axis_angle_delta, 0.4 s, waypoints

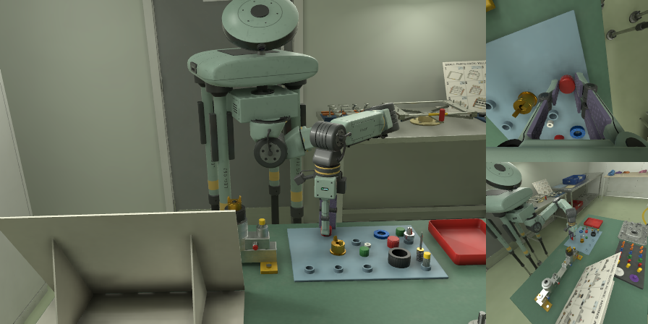R 598 23 884, 0 0 -100, -82 57 0, 26. Base. Camera 1548 -450 1425, -92 24 -32, 27 96 -5

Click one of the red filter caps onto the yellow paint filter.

position: 2.5 -7.8 8.8; rotation: 0.00 -0.01 1.00 8.9; gripper: 2.2
base: 0.0 0.0 0.0
